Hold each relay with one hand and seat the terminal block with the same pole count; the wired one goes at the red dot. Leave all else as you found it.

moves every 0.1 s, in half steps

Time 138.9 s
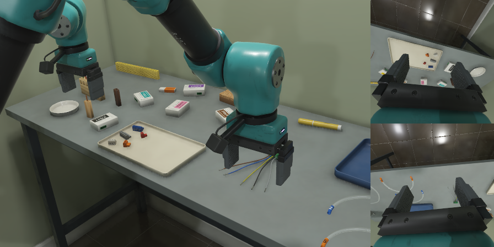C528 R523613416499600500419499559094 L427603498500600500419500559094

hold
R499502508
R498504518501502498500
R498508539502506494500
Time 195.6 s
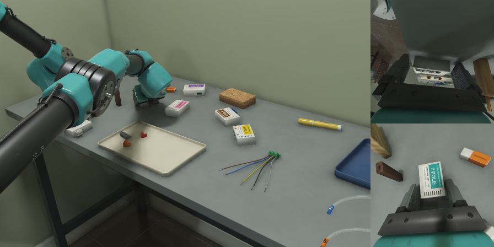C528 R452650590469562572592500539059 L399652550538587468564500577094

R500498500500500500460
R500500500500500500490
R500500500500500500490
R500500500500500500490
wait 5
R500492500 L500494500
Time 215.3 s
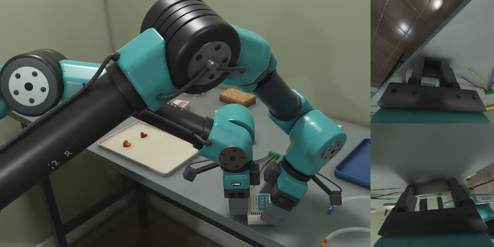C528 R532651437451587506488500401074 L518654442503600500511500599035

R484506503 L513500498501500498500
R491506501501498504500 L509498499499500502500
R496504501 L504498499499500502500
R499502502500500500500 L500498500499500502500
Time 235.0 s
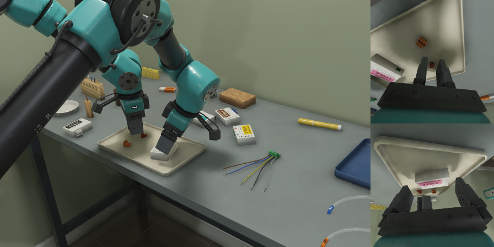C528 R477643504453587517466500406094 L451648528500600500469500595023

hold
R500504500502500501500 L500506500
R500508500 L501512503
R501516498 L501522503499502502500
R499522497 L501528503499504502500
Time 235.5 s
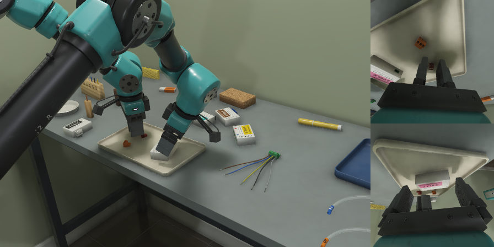C528 R477645503453587517467501406094 L451650528500600500469500595023

R499526497 L502526501
R498524499500502500500 L502516501
R500518500 L500508500
R500512500 L499502502500500500477
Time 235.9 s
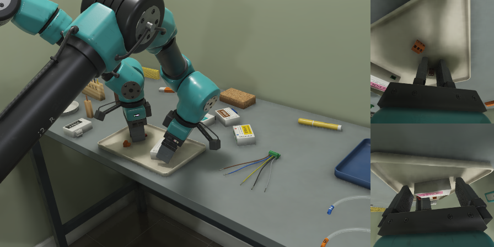C528 R476650503453587517466500406094 L452654529500600500470500595023

hold
L500500500
R501500498
R500500500500500500460
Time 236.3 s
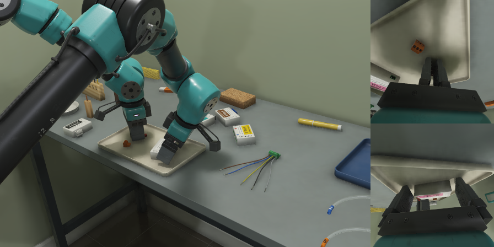C528 R476651503453587518466500406094 L452654529500600500470500595010

R500500500500500500460
R500500500500500500460
R500500500500500500460
R500500500500500500460
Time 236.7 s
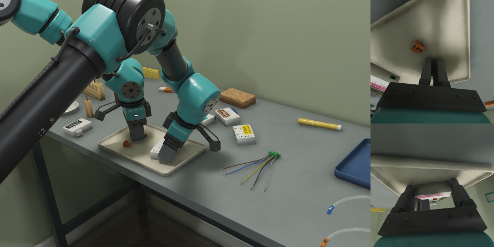C528 R477651503453587518466500406074 L452654529500600500470500595010

R500500500500500500490
R500500500500500500490
R500500500500500500490
hold
L500494500
L500484500
R500494500 L499470497500502500500
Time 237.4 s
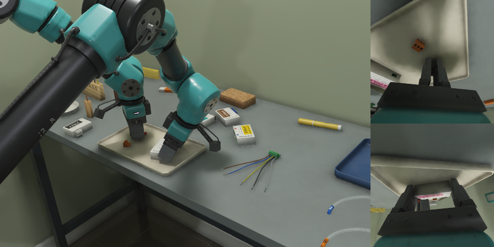C528 R476651503453587517466500406074 L451652529500600500470500596010

R500486500 L496462494
R500476500 L483456486502506501500
R497468501500498500500 L469454473503510503500
R492464504502490501500 L451458457505516504500
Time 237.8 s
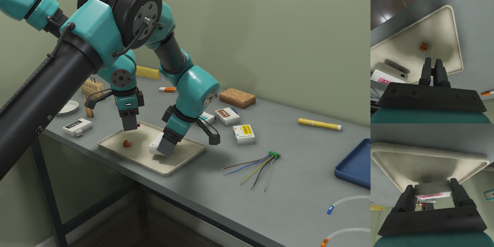C528 R476645503453587517467501406074 L447642524499600502476498597010

R489464507504482501500 L438466444506520506500
R484470511505470504500 L441472443506522506500
R477478513507462504500 L454478447504520506500
R468486515507462504500 L477484461503514505500
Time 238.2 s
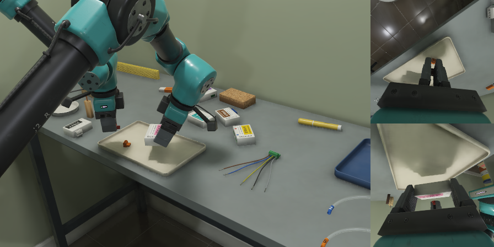C528 R472639506448585509490505401074 L435637512495600507492493599010

R462490513507466504500 L501490477503508503500
R461494508507476504500 L513498492501504503500
R463496503505486504500 L516500497
R473498500502494501500 L511502499
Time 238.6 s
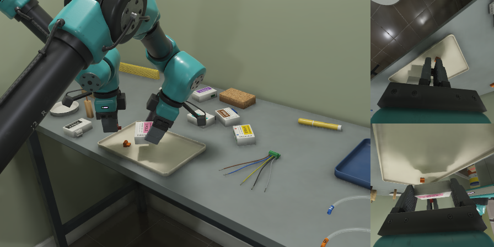C528 R464638507445583504506509401074 L438636510494599508494492599010

R481498500
hold
hold
R500500500
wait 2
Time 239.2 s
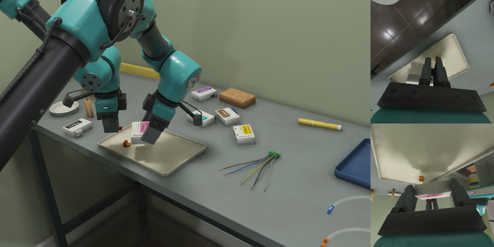C528 R462638507445584504506509401074 L438636510494599508494492599010

L508502502
L513506504
L519510506
L523510507
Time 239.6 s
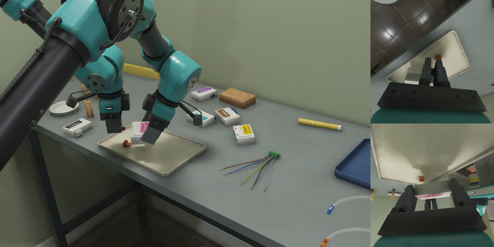C528 R462638507445584504506509401074 L440637511494599508494492599010

L520508504
L515502501
L511500499
L508500501
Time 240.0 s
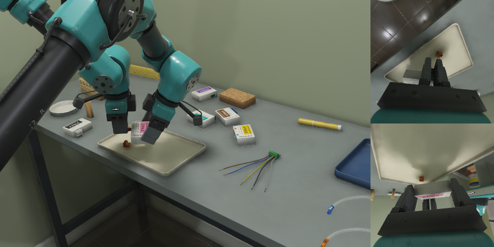C528 R462638507445584504506509401074 L444638512494599508494492599010

L506500502
L504500499
R498500499
L502500501
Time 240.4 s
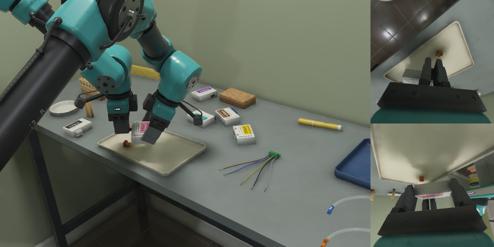C528 R462638507445584504506509401074 L445638512494599508494492599010

L502500501
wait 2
L501500503
R496500501
L501500504501500498500
R498500499499498502500
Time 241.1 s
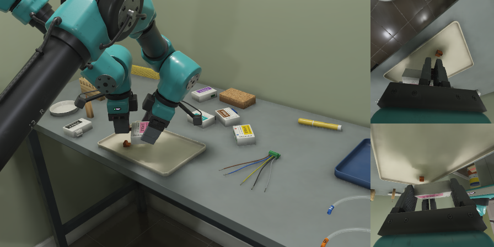C528 R462638507446584505505509401074 L445638512494599508494492599010

hold
L501500503
L501500504
hold
R497500497 L502500501
L503500499
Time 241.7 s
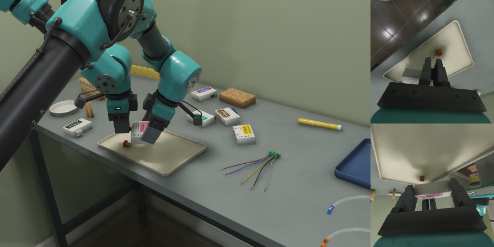C528 R462638507445583505505509401074 L445638512494600508494492600010

L504500499501500498500
R494500498 L504500499
L504500499
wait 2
L506500500
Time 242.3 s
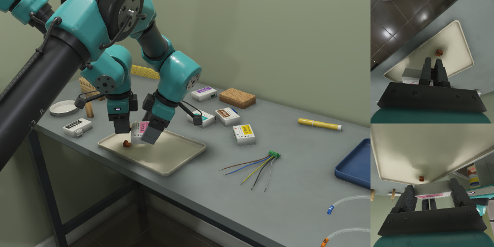C528 R462638507445584504506509401074 L445638512495600508494492599010

hold
L508500501
R492500499 L510500501
L510500501
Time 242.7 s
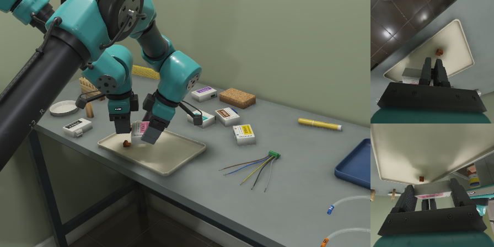C528 R462638507446584504505509401074 L446639512494600508494492599010

L510500501501500496500
R490500499501496504500 L512500502
L510500501
hold
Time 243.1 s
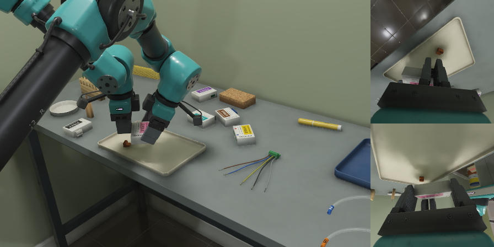C528 R462638507445584505506509401074 L446639512495600508494491599010

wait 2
R492498499 L506498502
R494500500499498502500 L504498501500500500500
R496500499 L502500501
R498500499499500502500 L502500501500500500500
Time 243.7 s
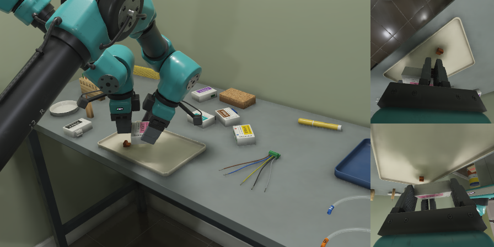C528 R462638507445584504506509401074 L446638512494599508494492599010

R500500500 L500498500
R502500501500500500500 L498500499
L498500499499500502500
L497500501499500502500
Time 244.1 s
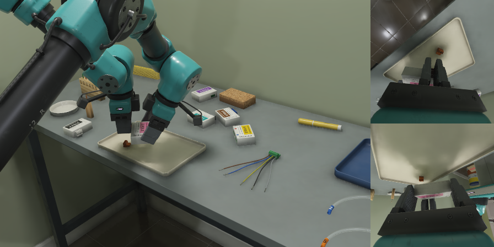C528 R462638507445583504506509401074 L446638512494599508494492599010

hold
hold
hold
L500500500500500500510
R500500500 L500500500500500500509
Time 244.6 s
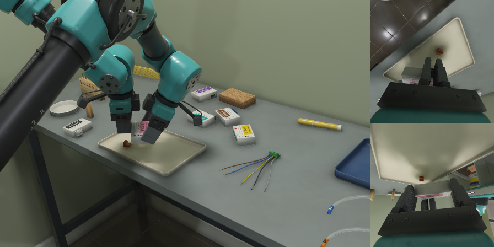C528 R462638507445583504506509401074 L446638512494599508494492599012

hold
R500500500
R506500500 L494498500
R514500502 L487498500
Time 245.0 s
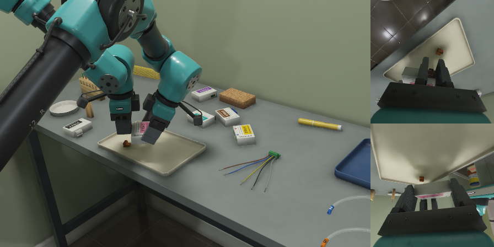C528 R463638507445584504506509401074 L446638512494599508494492599019

R524502510498504499500 L481498506501506498500
R531504523498510499500 L477496518503514497505
R533504547497522497500 L483492539506526496500
R535506568496532494500 L496486558508538494508
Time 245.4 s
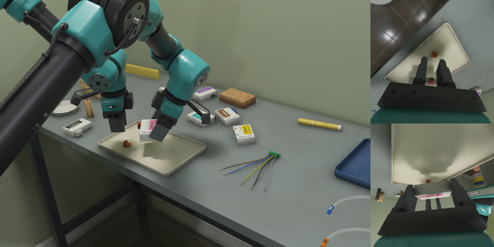C528 R469639513447584508497507400074 L442637516497599511505489599024

R530510588494542494500 L509484576513550494500
R528510602494550494500 L521482589518558491505
R524508609496552494500 L526482595520562492500
R524508609497552497500 L527482597523564495505
